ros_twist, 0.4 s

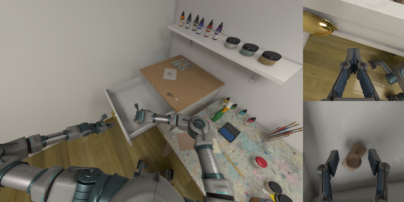R 480 215 46, 34 26 -91, 61 -79 0, 58. L 377 400 41, 57 -32 -76, -47 -88 1, 0. Head 14 53. Camera 134 24 794, 58 15 -80, 25 -97 0

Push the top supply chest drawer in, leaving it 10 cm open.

right_twist: {linear: {x: -0.005, y: -0.010, z: 0.162}, angular: {x: 0.00, y: 0.01, z: 0.00}}
right_gripper: {position: 0.058}
left_twist: {linear: {x: 0.047, y: -0.045, z: -0.002}, angular: {x: 0.00, y: 0.00, z: 0.00}}
left_gripper: {position: 0.000}
head: {pan: 0.00, tilt: 0.00}
